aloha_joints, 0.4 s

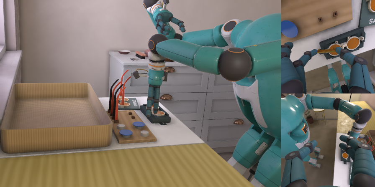R joints 64 63 -2 107 134 -90 51, 401 -150 333, -24 87 -44, 97 24 -5, 59, tips 0 -39 145, 12 38 146, -12 38 146. L joints 95 41 -64 88 -96 89 -42, 525 38 65, -3 -11 -99, -31 -94 12, 74, tips 0 27 145, 12 -91 136, -12 -36 147. Torso joints 413. Base. Camera 857 1116 432, -24 -93 -28, -97 23 7
[1.665, 0.711, -1.109, 1.528, -1.669, 1.549, -0.740, 0.59, 0.000, 0.027, 0.145, 0.012, -0.091, 0.136, -0.012, -0.036, 0.147, 1.124, 1.101, -0.039, 1.861, 2.337, -1.566, 0.890, 0.47, 0.000, -0.039, 0.145, 0.012, 0.038, 0.146, -0.012, 0.038, 0.146, 0.413, 0.000, 0.000, 0.000]

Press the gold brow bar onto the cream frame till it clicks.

[1.755, 0.478, -1.134, 1.129, -1.520, 1.716, -0.747, 0.47, 0.000, 0.021, 0.143, 0.012, -0.091, 0.136, -0.012, -0.027, 0.146, 1.123, 1.101, -0.038, 1.861, 2.337, -1.566, 0.890, 0.48, 0.000, -0.039, 0.146, 0.012, 0.038, 0.147, -0.012, 0.038, 0.147, 0.413, 0.000, 0.000, 0.000]
